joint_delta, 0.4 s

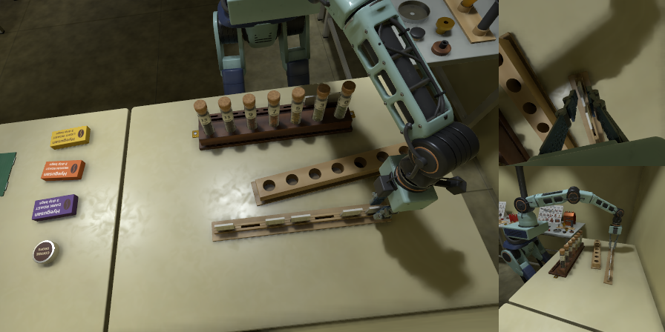R joints -10 73 18 43 -19 67 -66, 685 197 56, 0 0 -100, 100 -1 0, 23. Torso joints 343. Base. Camera 868 -79 728, -44 -3 -90, 10 99 -8

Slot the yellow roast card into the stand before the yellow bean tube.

R500500500499500501500477 B500500500
